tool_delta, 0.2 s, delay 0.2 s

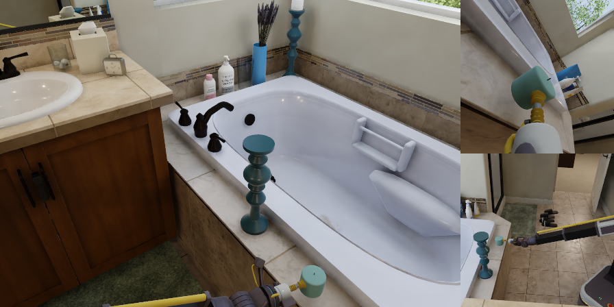R 198 844 564, 89 10 44, 25 -93 -28, 0. Camera 924, 0 58 81, 100 0 0

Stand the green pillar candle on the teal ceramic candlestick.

R521554494500500500500
